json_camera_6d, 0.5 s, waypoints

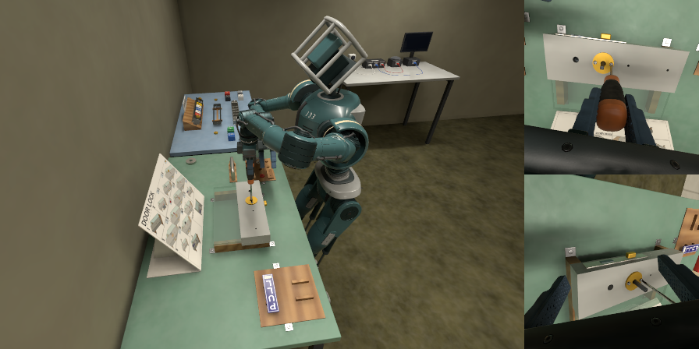R 26 -40 1262, 8 99 7, 41 4 -91, 110. L -45 -22 1078, 1 81 59, 2 59 -81, 28. Base. Camera 887, -1 -81 -59
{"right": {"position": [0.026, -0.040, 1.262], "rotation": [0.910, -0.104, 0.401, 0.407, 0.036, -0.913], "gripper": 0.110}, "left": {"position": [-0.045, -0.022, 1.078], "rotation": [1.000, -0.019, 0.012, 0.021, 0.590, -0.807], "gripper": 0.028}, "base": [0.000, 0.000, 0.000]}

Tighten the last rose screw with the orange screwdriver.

{"right": {"position": [0.026, -0.040, 1.261], "rotation": [0.910, -0.103, 0.402, 0.407, 0.036, -0.913], "gripper": 0.110}, "left": {"position": [-0.046, -0.023, 1.078], "rotation": [0.721, -0.414, 0.555, 0.693, 0.417, -0.588], "gripper": 0.000}, "base": [0.000, 0.000, 0.000]}
